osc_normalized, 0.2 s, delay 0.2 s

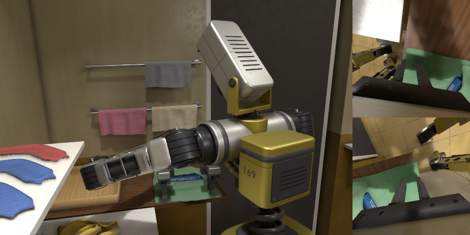R 293 -28 30, 0 0 -100, -96 29 0, 28. L 351 164 30, 0 0 -100, 95 -30 0, 29. Base. Camera -528 501 571, 89 -41 -23, -42 -91 -3

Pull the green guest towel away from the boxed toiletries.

[0.006, 0.000, -0.025, 0.000, 0.000, 0.000, 0.50, 0.002, 0.001, -0.025, -0.001, 0.014, 0.001, 0.48, 0.000, 0.000, 0.000]
